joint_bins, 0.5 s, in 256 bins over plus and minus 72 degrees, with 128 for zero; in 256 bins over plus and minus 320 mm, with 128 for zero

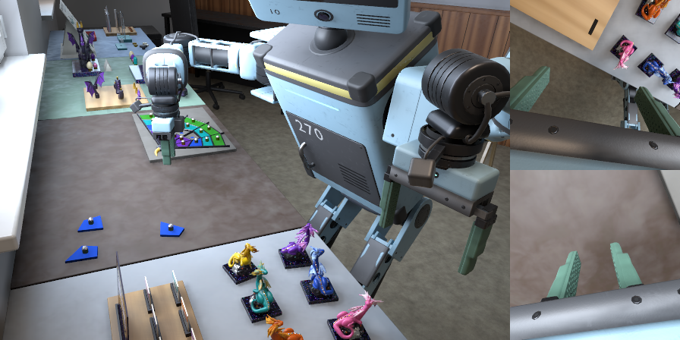R joints 117 74 -90 133 -92 89 -81, 375 -314 875, -1 0 -100, -64 -77 0, 40. L joints 34 111 12 118 116 -93 31, 368 428 1050, 0 0 -100, 0 -100 0, 110. Torso joints 368. Base. Camera 834 655 1388, -55 -70 -46, -80 60 3

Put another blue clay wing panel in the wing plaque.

127 80 129 101 127 130 147 92 128 128 128 128 128 128 128 255 128 128 128 128
